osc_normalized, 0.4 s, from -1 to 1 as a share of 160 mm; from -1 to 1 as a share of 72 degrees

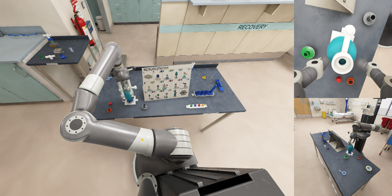R 536 190 206, -3 -10 -99, -100 -4 3, 55, tips 0 -40 176, 30 123 159, 0 38 178, -30 124 157. Base. Camera 10 142 781, 55 -12 -82, -21 -98 0

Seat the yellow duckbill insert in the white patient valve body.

[-0.011, -0.023, 0.152, 0.000, 0.000, 0.000, 0.40, 0.000, 0.037, 0.003, 0.000, 0.000, 0.000, 0.000, -0.035, 0.004, 0.000, 0.000, 0.000, 0.000, 0.000, 0.000]
